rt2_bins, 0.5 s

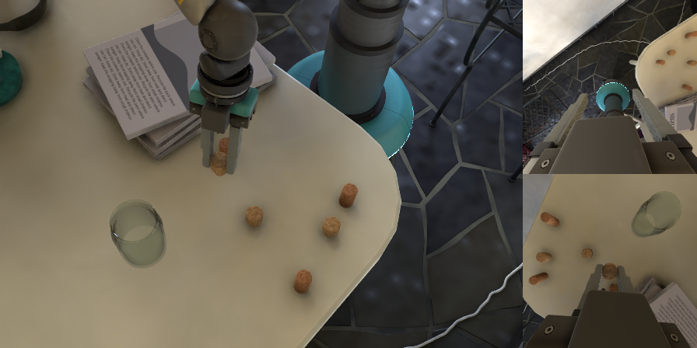R 331 -442 866, 19 -14 -97, -62 -78 -1, 25. L 401 -2 1087, 0 0 -100, 0 -100 0, 80. Camera 736 -559 1615, -43 20 -88, 35 93 4

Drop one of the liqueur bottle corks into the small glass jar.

0 155 41 140 128 127 126 253 128 128 128 128 128 128 0
